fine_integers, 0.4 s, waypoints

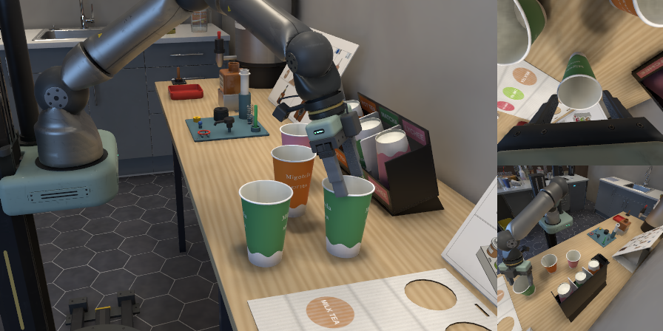R 540 -449 144, 28 -24 -93, 66 75 0, 81. Camera 180 -1164 502, 23 89 -39, 97 -25 0
54017,-44935,14400,9906,26005,-1856,8143

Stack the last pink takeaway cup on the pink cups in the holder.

53809,-44684,14917,9896,25972,-1895,10743
